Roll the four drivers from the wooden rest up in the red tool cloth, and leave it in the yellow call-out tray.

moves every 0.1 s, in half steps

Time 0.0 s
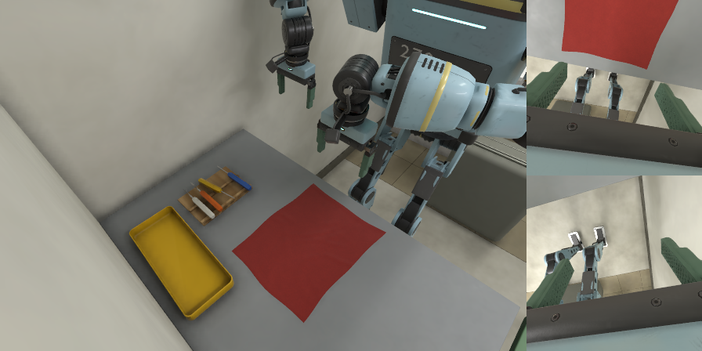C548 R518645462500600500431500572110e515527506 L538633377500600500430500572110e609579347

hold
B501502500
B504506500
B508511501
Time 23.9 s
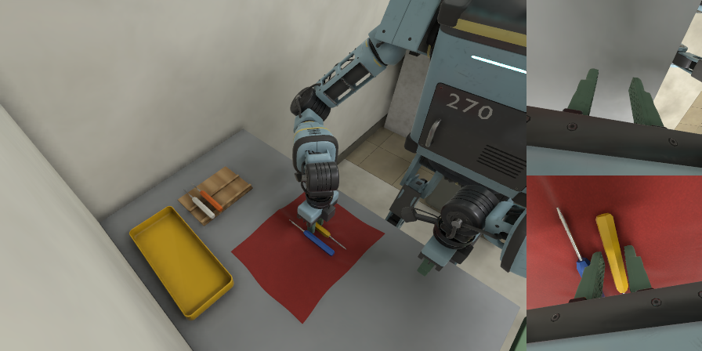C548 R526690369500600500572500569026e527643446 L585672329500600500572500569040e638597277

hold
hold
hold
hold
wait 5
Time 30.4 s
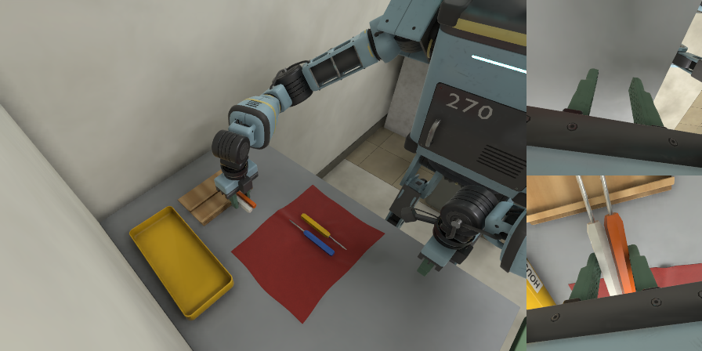C548 R476676383499600500571501570034e514625449 L585672329500600500572500569040e638597277

R604500477
R605500476501502498500
R603500474
R603500474
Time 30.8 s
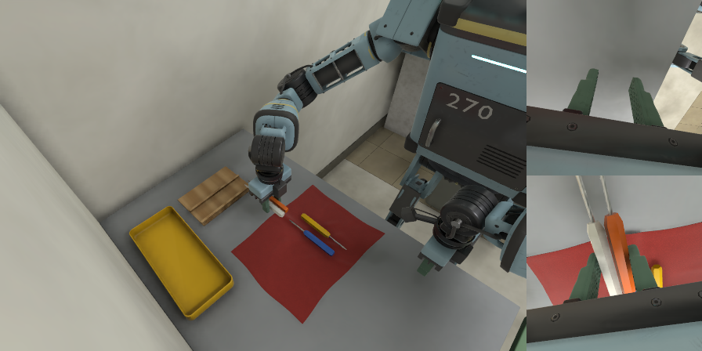C548 R498676379500600500572500569034e518630452 L585672329500600500572500569040e638597277

R602500476
R604500477
R604500477e518526485
R602502476e518526478
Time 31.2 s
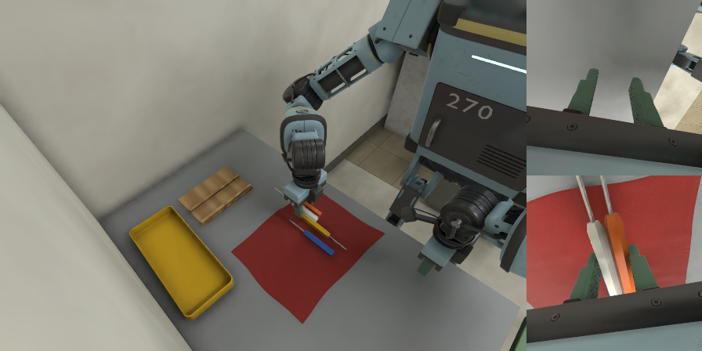C548 R520676374500600500572500569034e522636450 L585672329500600500572500569040e638597277

R599504477500502500500
R587520480
R573540483
R552552488
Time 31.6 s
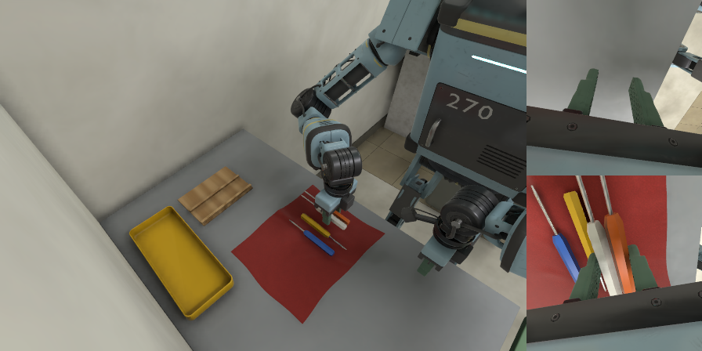C548 R538682371500600501573500569034e528643445 L585672329500600500572500569040e638597277

R535554492
R518546498
R507536500498500499510
R500522500498500499509
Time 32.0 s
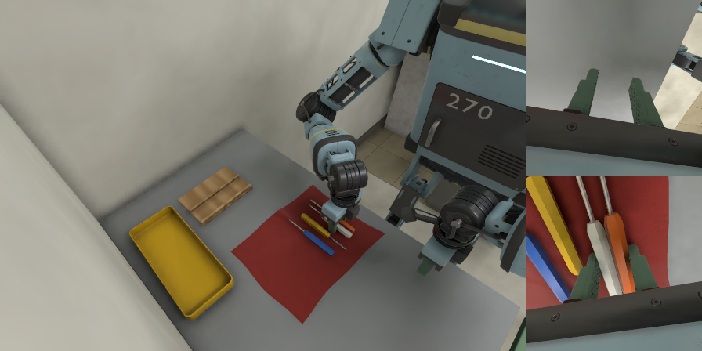C548 R541690370500600500573500569040e532647445 L585672329500600500572500569040e638597277

R500512500500500500500
hold
hold
hold
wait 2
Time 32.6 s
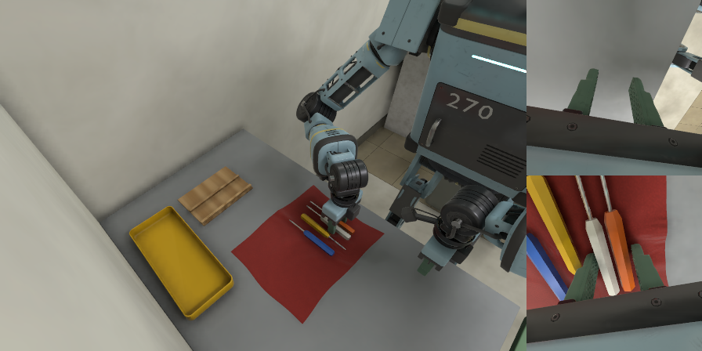C548 R542690370500600500573500569042e532647446 L585672329500600500572500569040e638597277

R499496502 L506504519500496500500
R500478503500500500497 L516508540500492500500
R506454509500498500500e486486502 L522512559500488500500
R517440521500494500500e483484507 L528516568500484500500
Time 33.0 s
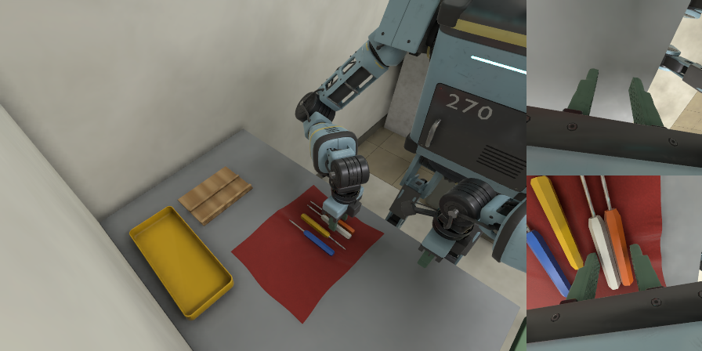C548 R542686371500600500572500569039e531646446 L588674336500600500568500573040e635600279

R531452539500486500500e490488525 L529518574500482500500
R541472553500478500500e495492538 L528518571501484498500
R543488554500476500500e497490542 L524514563502486501500
R537500548501476498500e501492537 L521512551500488500500
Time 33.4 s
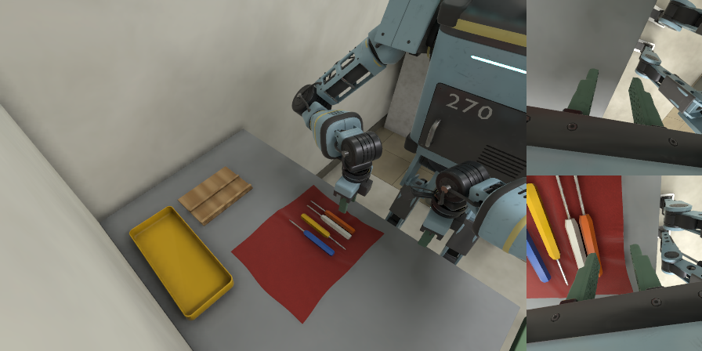C548 R550679381500600499562501578039e529643453 L593678352500600500559500581040e629607285

R522500528 L511506527
hold
L500502500
hold
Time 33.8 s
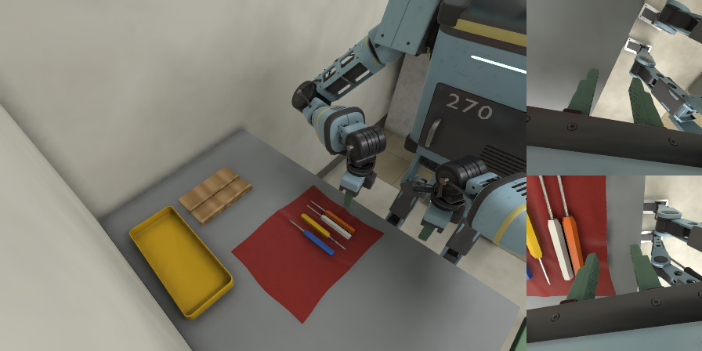C548 R553679384500600500557500582039e529643455 L595678355500600500557500582040e627609287

hold
R500500500500498500500
L502500501
L503502500
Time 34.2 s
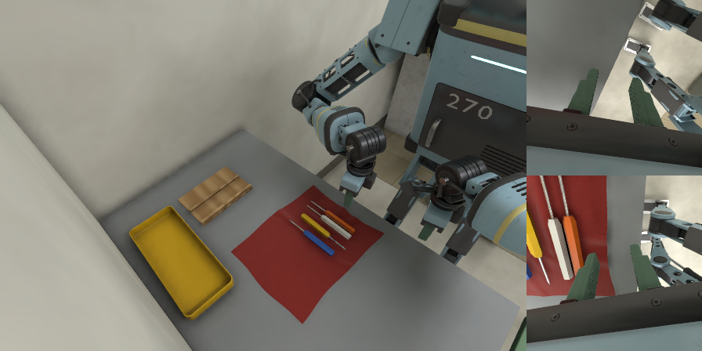C548 R553679384500600500557500582039e529643455 L595678355500600500557500582040e627609287

hold
hold
hold
B502498495
B507491481
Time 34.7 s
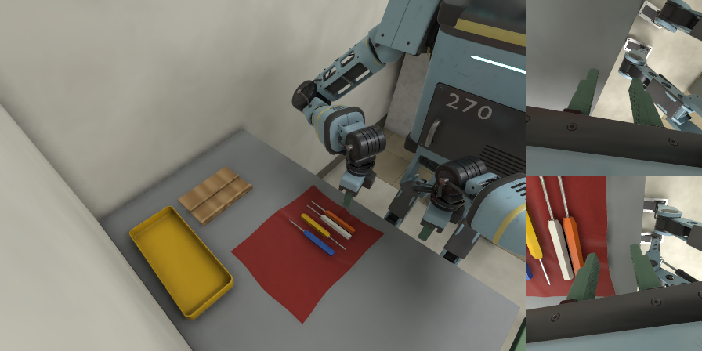C548 R552678385500600500557500582039e529643456 L594679356500600500558500582040e627609287

L499500502 B514483463
B520476449
B522473444
B519475449
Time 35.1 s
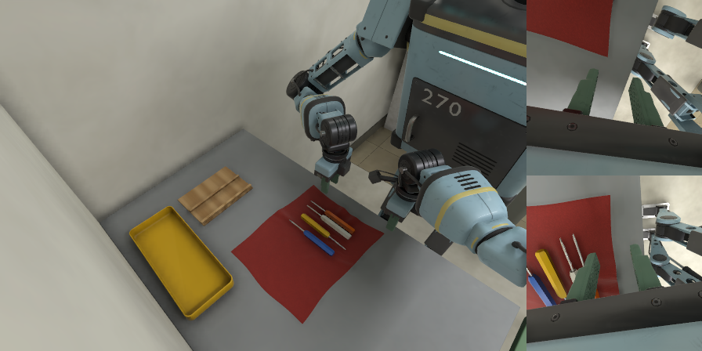C548 R537679399500600500569500573039e526643471 L574679364500600500569500572040e600609291

B514482462
B507491481
hold
hold
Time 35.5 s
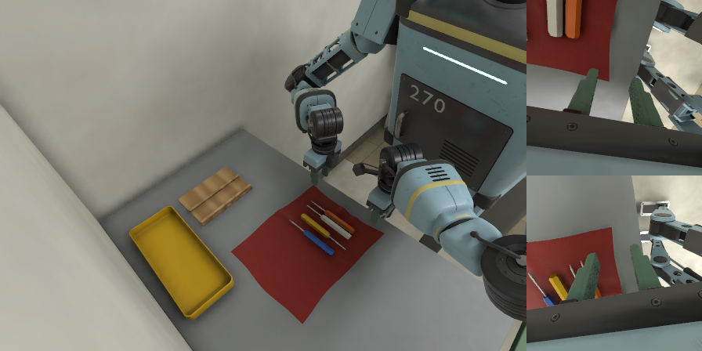C548 R533679405500600500572500569039e525643480 L569679368500600500573500568040e586609295

hold
hold
hold
hold
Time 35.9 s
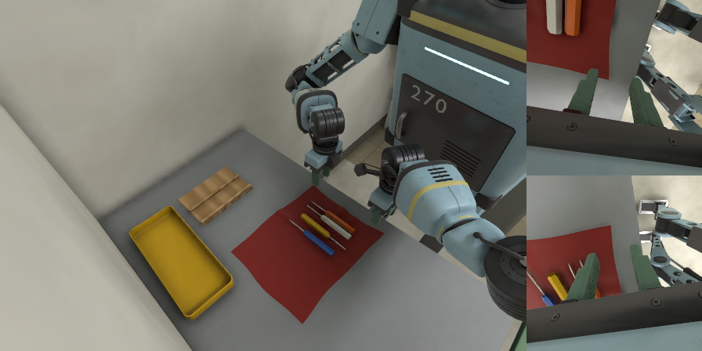C548 R533679405500600500572500569039e525643479 L569679368500600500573500569040e587609294

hold
R500518497 L495522497
R497536493 L489546495
R499546492 L489556495
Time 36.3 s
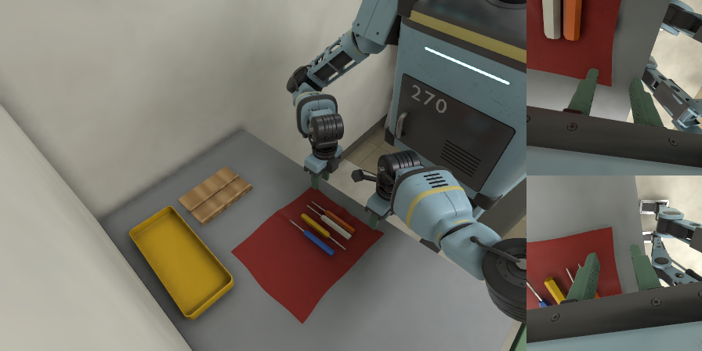C548 R533684404500600500572500569039e526643479 L568685367500600500573500569040e587612295

R499544492 L489554495
R498538496 L492544497
R500530500 L498530499
R500516500 L500516500
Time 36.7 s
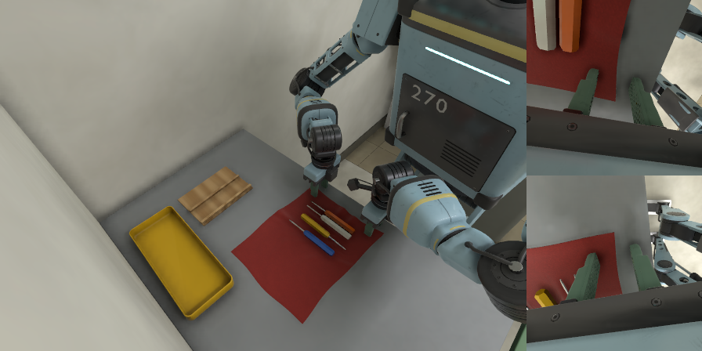C548 R533690403500600499572501569039e528645479 L566691366499600499573501569040e588616296

hold
hold
R500506500503500500461 L502510501502500497460
L502506501
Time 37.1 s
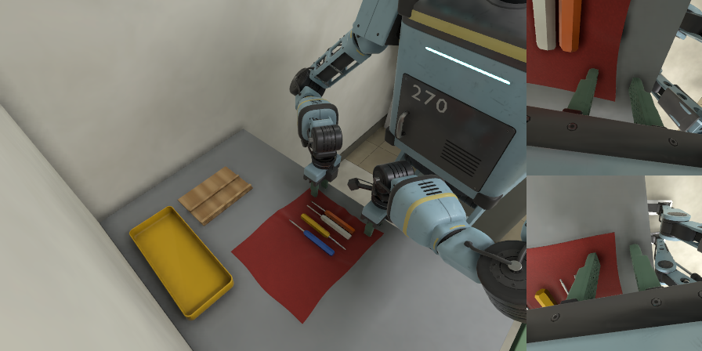C548 R533690403499600500572501569032e529645479 L566691366499600499573501569034e588616296

R500504500501500498500 L500504500
hold
hold
hold
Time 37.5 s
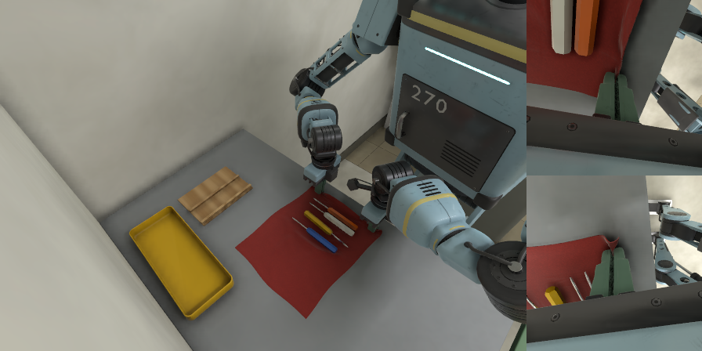C548 R533690403500600500572501569002e528645479 L566691366500600500573500569002e588616296

hold
hold
L503506500
R498498499 L500498497
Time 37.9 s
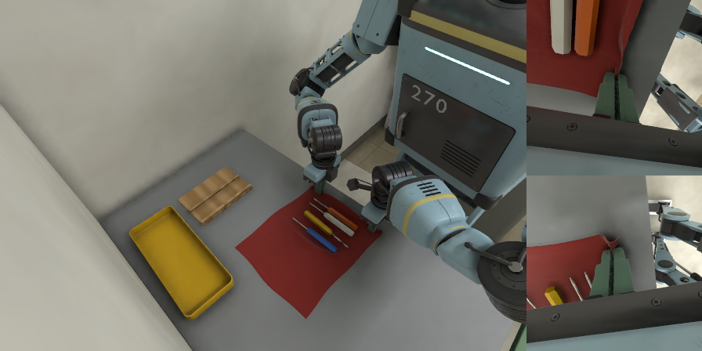C548 R533690403500600500572500569002e528645479 L566691366500600500573500569002e588616296

R495482494 L493484495
R484468481 L479468485
R468460465 L463460472
R453472452e469492449 L450472456e503462478
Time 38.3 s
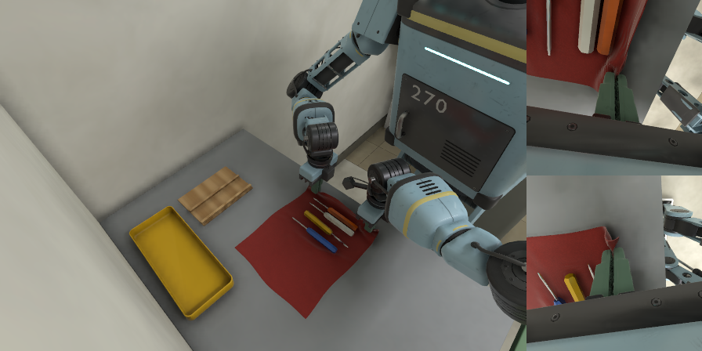C548 R528684397500600500573500569002e526645474 L561685362500600500573500569002e588612294

R440490443 L438490445e506468477
R436504441 L435504443e507482483
R440512446 L440512446e508492489
R450512456 L450512453e505496493
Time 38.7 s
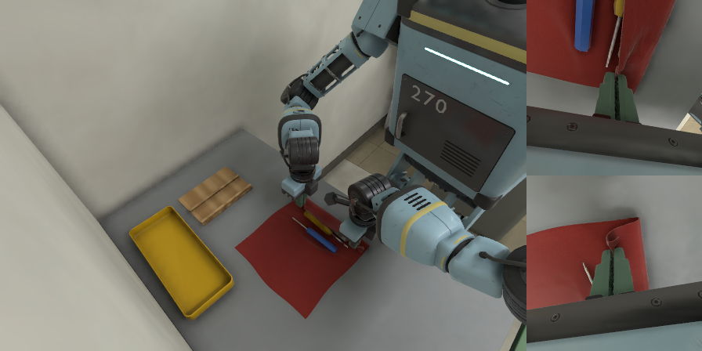C548 R515685385500600500573499569002e521644462 L548686350501600500573499569002e589607290

R462510466 L462510464e502496497
R478510480 L476510478
R490504490 L490504490
R500500497500500500538 L498500499499500502538
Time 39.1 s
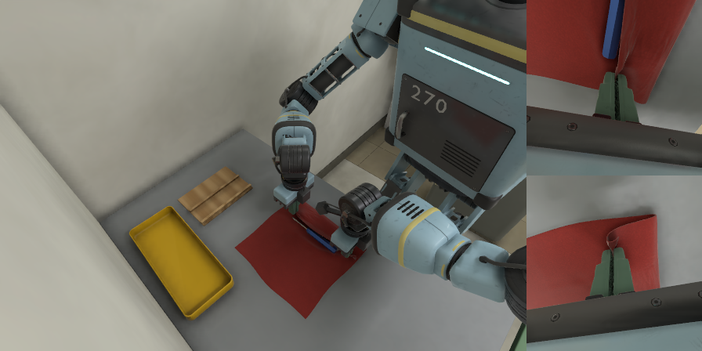C548 R511686381500600500573500569002e519643457 L544687346500600500573500569002e590607290

R500496500 L502496501
R498488499 L498488499
R495476497 L495476497
R483472486 L486472485
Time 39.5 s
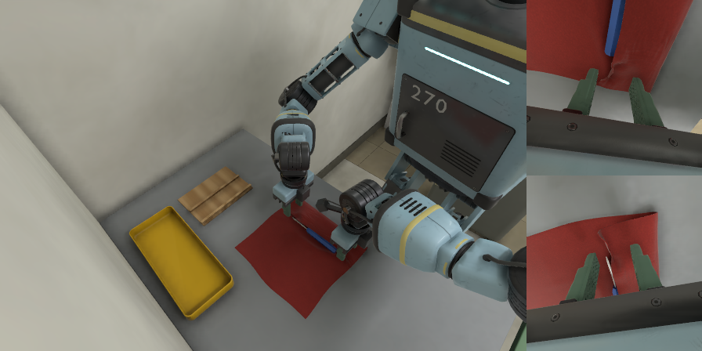C548 R510682381500600500573500569040e519642456 L543683345500600500573501569040e590605289

R467476470 L470478469
R449486455 L450486453
R436492445 L438492442
R429498441 L433498436
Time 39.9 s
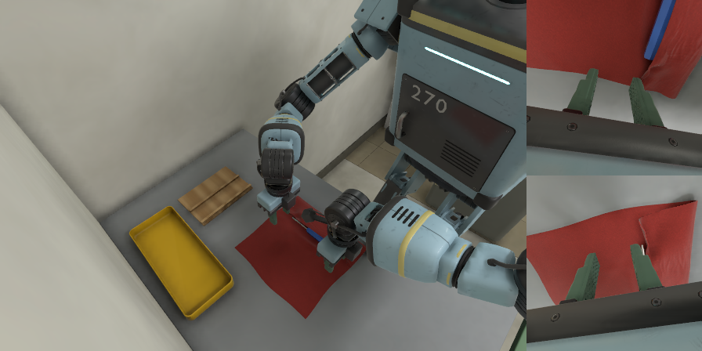C548 R499680371500600500573499569040e515639446 L532681334500600500573500569040e590603288

R426498439 L433498436e489492509
R426498439 L434500434e484492513
R426498439 L432498433e482496519
R432500443 L436500438e478502524
